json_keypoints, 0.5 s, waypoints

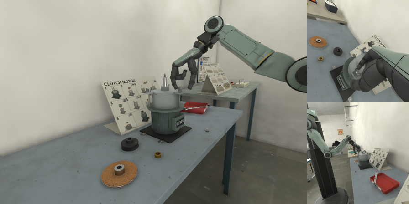R 206 520 248, 0 0 -100, -21 98 0, 24, tips 19 26 149, 19 87 150, 8 52 89, -13 49 80. Base. Camera -433 366 337, 88 42 -24, 42 -91 -4
{"arm": {"points": [205.8, 519.9, 367.6, 210.5, 498.7, 247.5, 201.2, 541.8, 247.7], "thumb": [19.3, 26.4, 149.0], "index": [19.3, 87.0, 149.9], "middle": [8.2, 52.2, 89.4], "ring": [-13.3, 48.6, 80.0]}, "base": [0.0, 0.0, 0.000]}

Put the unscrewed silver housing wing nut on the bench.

{"arm": {"points": [224.6, 544.1, 364.0, 229.1, 523.3, 244.0, 220.0, 565.6, 244.1], "thumb": [19.2, 26.5, 149.0], "index": [18.7, 86.3, 149.7], "middle": [8.1, 52.2, 89.9], "ring": [-13.3, 48.3, 79.4]}}
